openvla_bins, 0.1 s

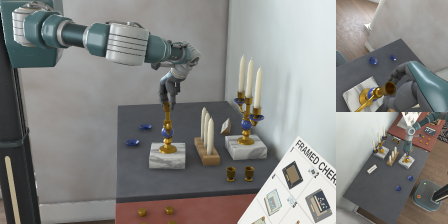R 1 -28 1379, 0 95 33, -43 -29 85, 34, tips 14 22 124, 24 71 125, 6 71 125, -10 41 62, -22 40 56. Base. Camera 671, -1 -94 -34

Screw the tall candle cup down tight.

128 128 128 127 126 126 89 128 128 128 128 128 128 128 128 128 128 128 128 128 127 129 128 128 128
